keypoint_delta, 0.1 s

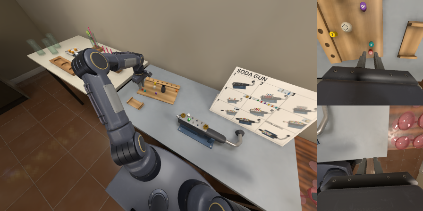R 513 437 -49, 0 100 0, 84 0 -54, 20. L -131 577 592, 0 100 -1, -56 0 -83, 22. Base. Head 33 54. Camera 620, 0 81 58, 100 0 0

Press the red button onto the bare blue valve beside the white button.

R500500500 L500501500503499503498499496 B500500500
